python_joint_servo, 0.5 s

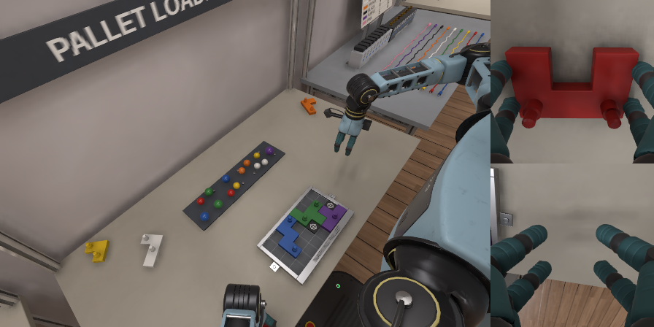R joints 67 74 -79 129 -102 85 -49, 364 -261 1011, 0 -1 -100, 23 -97 0, 40, tips 19 -28 131, 19 28 131, -19 28 131, -19 -28 131. L joints 64 90 -109 130 -123 57 64, 269 332 881, 0 0 -100, 97 24 0, 97, tips 19 56 131, 19 -57 132, -19 -57 131, -19 57 132. Torso joints 811. Base. Camera 157 377 1651, 49 -42 -76, -72 -69 -8
right.servo_j([1.168, 1.293, -1.382, 2.253, -1.785, 1.488, -0.847])
right.gripper.move(0.040)
right.move_thumb(0.019, -0.028, 0.131)
right.move_index(0.019, 0.028, 0.131)
right.move_middle(-0.019, 0.028, 0.131)
right.move_ring(-0.019, -0.028, 0.131)
left.servo_j([1.117, 1.565, -1.905, 2.277, -2.151, 0.999, 1.125])
left.gripper.move(0.097)
left.move_thumb(0.019, 0.056, 0.131)
left.move_index(0.019, -0.057, 0.132)
left.move_middle(-0.019, -0.057, 0.131)
left.move_ring(-0.019, 0.057, 0.132)
torso.move(0.811)
base.move(0.000, 0.000, 0.000)

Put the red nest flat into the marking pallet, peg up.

right.servo_j([1.168, 1.292, -1.382, 2.250, -1.785, 1.488, -0.849])
left.servo_j([1.195, 1.641, -1.781, 2.428, -2.019, 1.178, 0.985])
left.gripper.move(0.083)
left.move_thumb(0.019, 0.024, 0.132)
left.move_index(0.019, -0.007, 0.128)
left.move_middle(-0.019, -0.008, 0.128)
left.move_ring(-0.019, 0.008, 0.128)
